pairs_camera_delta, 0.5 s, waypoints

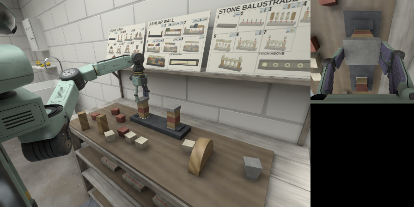R -85 -33 973, 8 93 36, 64 -33 70, 69. Base. Camera 498, -7 -93 -37

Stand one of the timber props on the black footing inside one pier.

position x=+0 y=+1 z=+0 grip=+14 | base forward=+0 left=+0 turn_left=+0.0
